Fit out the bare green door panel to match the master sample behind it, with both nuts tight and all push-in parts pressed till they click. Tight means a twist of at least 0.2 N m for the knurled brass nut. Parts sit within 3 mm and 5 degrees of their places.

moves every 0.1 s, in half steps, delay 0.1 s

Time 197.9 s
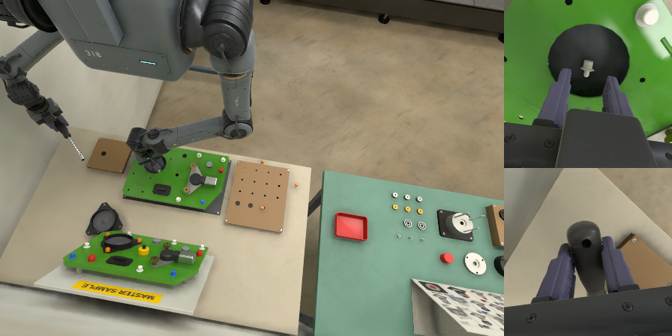C566 R321752403500600500577500564033e367664458 L417771369500600500591500542039e503690374

hold
hold
L502500500500500500490
hold
hold
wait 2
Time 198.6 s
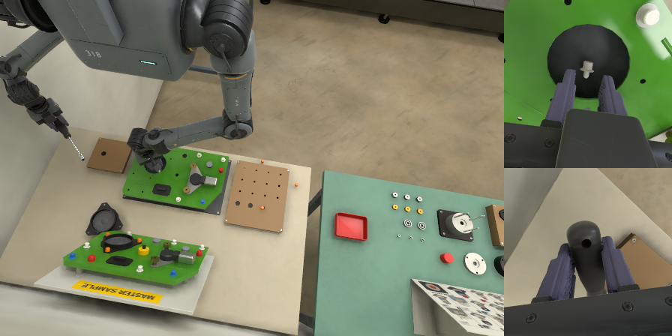C566 R321752403500600500577500564033e367664458 L417771369500600500591500542029e503690374

hold
L500506500
L500534500
L498558500
L498550498
L500530500
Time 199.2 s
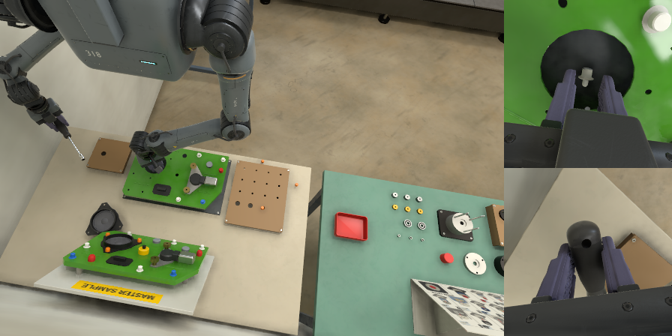C566 R321752403500600500577500564033e367664458 L417778369500600500591500542029e501690372

L502518502
L500510500
L498504498
hold
L500500500
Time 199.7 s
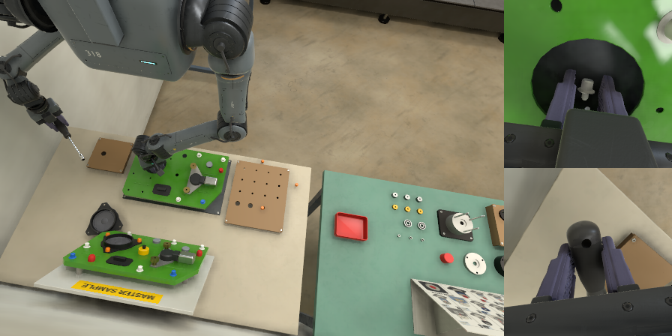C566 R321752403500600500577500564033e367664458 L417783369500600500591500542029e499690372

hold
L500500500500500500471
hold
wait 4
L500498500
L500486500
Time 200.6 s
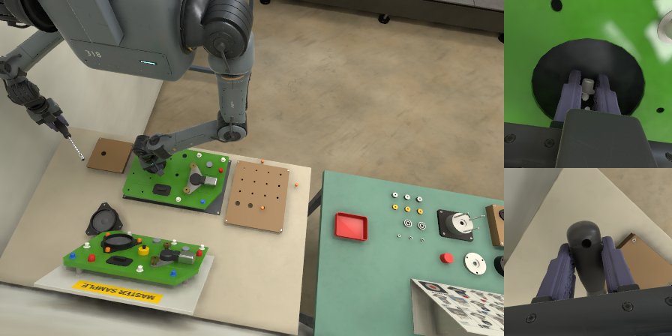C566 R321752403500600500577500564033e367664458 L417783369500600500591500542018e499690372

L500470500
L500452500
L500440500
L501436494
L504438482
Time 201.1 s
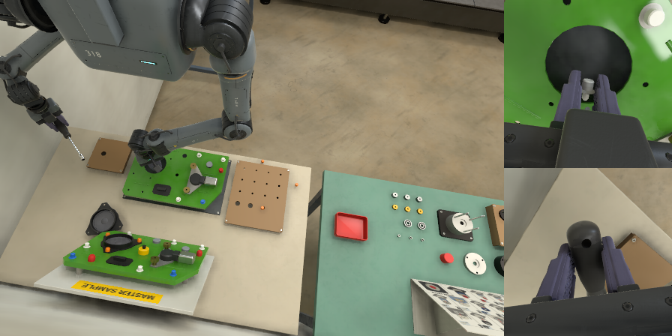C566 R321752403500600500577500564033e367664458 L417771369500600500591501542018e503690373

L512452453
L519468428
L521488412
L521506410
L521514408
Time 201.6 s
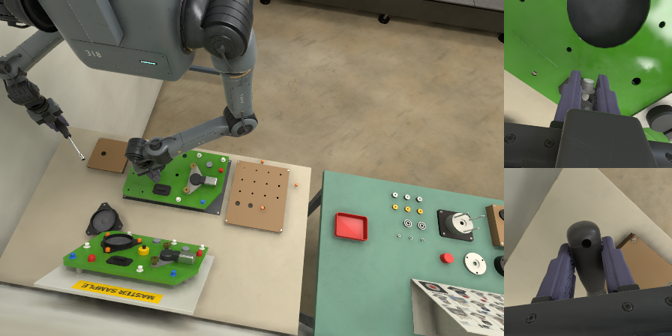C566 R321752403500600500577500564033e367664458 L422762349500600500591500542018e505690377

L521516408e486502491
L521518408
L523520411
L521530412
L519544422
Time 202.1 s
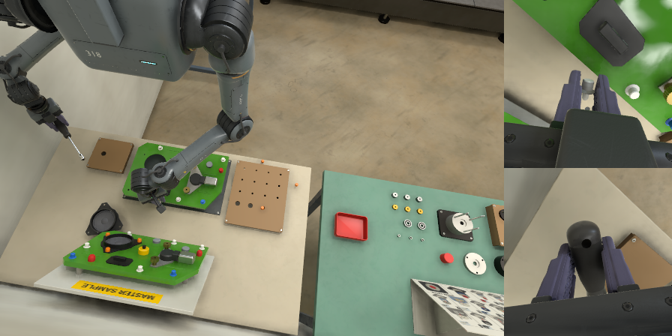C566 R321752403500600500577500564033e367664458 L428767326500600500591500542018e501690373

L514560442
L510568461
L504558480
L501540494
L500520500
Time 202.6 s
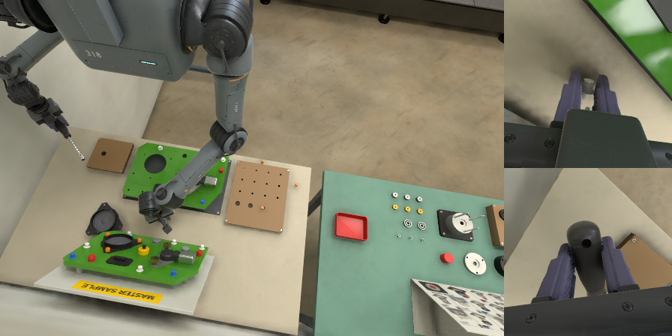C566 R321752403500600500577500564033e367664458 L430784315500600500591500542018e496688360

L500506500
hold
hold
L512474501
L528452496
L559458490
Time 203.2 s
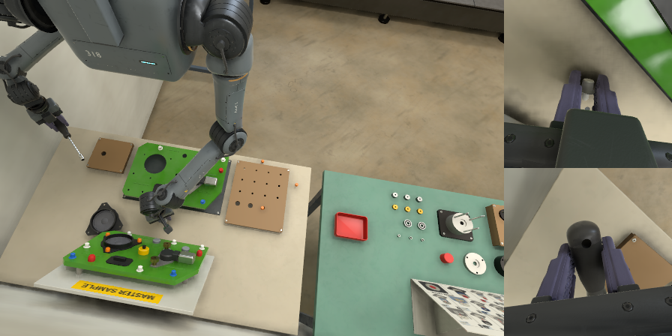C566 R321752403500600500577500564033e367664458 L432781314500600499591501542018e499689362

L585476485
L597494484e550500533
L599506484
L593518485
L585526483
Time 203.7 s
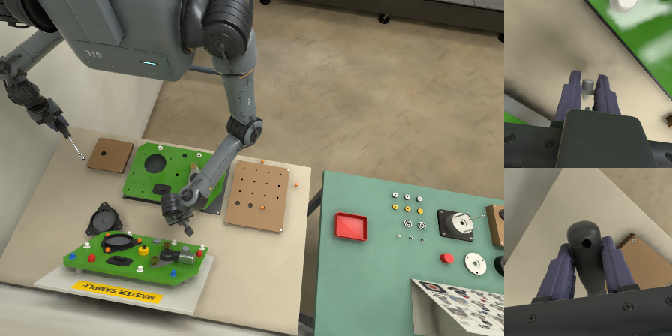C566 R321752403500600500577500564033e367664458 L456777311500600500591500542018e513688369

L555534489
L523536497
L504522499
hold
L500500500
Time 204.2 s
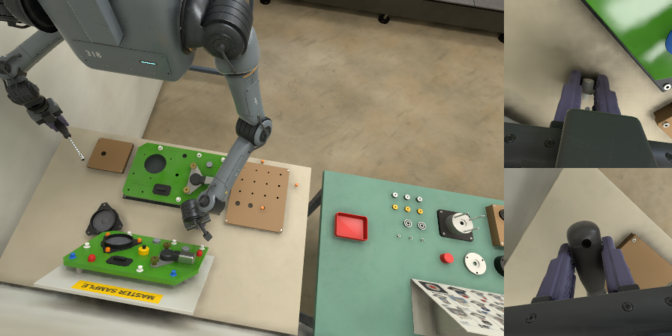C566 R321752403500600500577500564033e367664458 L466784309500600500591500542018e517687367

hold
L500500500500500500514
L500500500500500500511
hold
hold
hold
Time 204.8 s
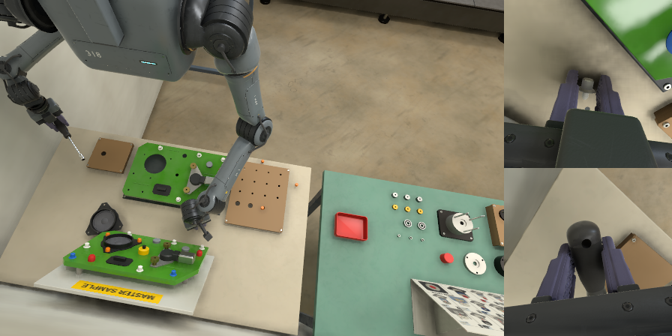C566 R321752403500600500577500564033e367664458 L466785309500600500591500542031e517687367

hold
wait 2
L500496500
L500476500
L500452500
L500432502
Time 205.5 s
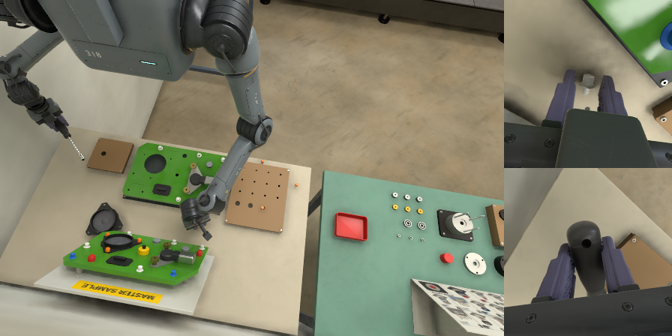C566 R321752403500600500577500564033e367664458 L466781309500600499591500542029e517687368

L498418500e472510543
L498416500e453512549
L498424502e438510544
L500440500e438508534
L502458500e448504524
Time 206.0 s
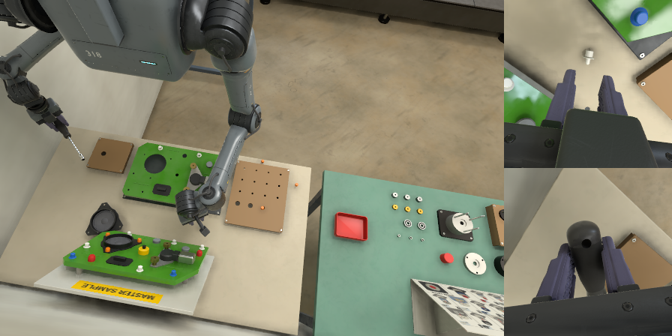C566 R321752403500600500577500564033e367664458 L466758309500600499591501542029e506690381

L500480500e469500510
Le491498502
L500500500
hold
B500501500
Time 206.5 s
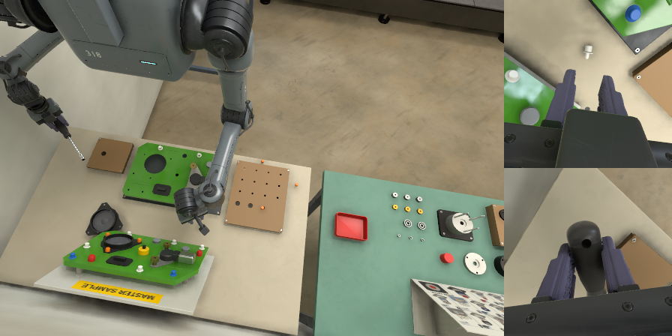C566 R321752403500600500577500564033e367664458 L466755309500600500591500542029e502690383

B500510500
B500524499
B500539499
B500548499
B500551499
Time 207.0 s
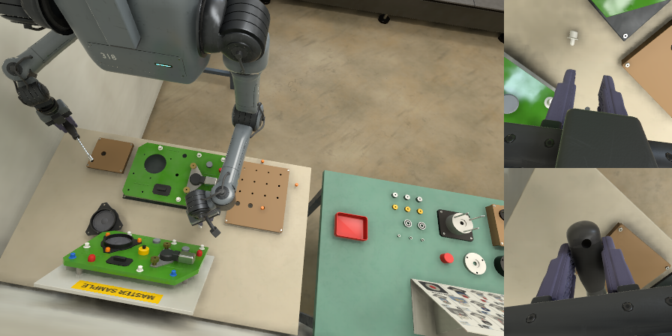C566 R336752400500600500577500564033e382664456 L481755306500600500591500541029e518690380

B500546499
B500535499
B500519500
hold
hold
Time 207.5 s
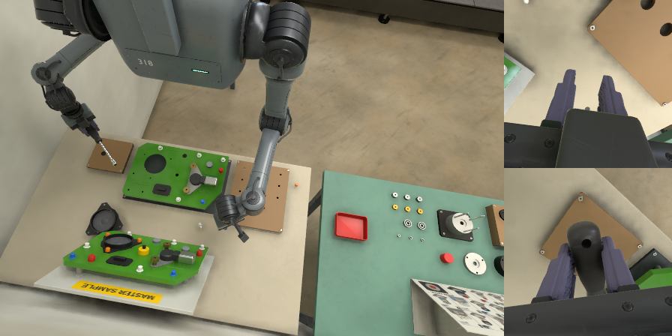C566 R352752398500600500577500563033e398664453 L497755304500600500591500541029e533690378

hold
hold
hold
hold
R522504474500492500500 L517498524500494500500
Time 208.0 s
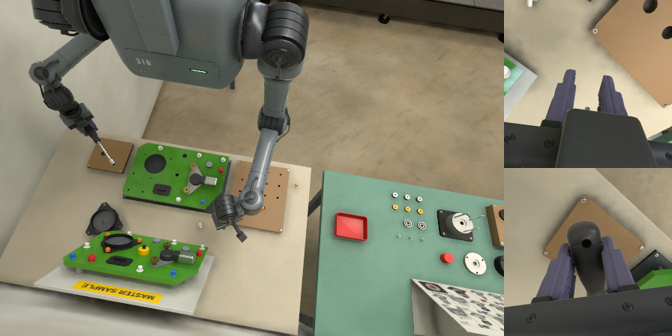C566 R351752398500600500577500563033e398664454 L496755304500600500591500541029e533690378

R544510448500484500500 L538494551500488500500
R561514433500478500500 L554492571500486500500
R565514424498476500500 L557492578500484500500
R566516420498476498500 L559492580500482500500
R566516420498476498500e503530466 L561492580500482500500
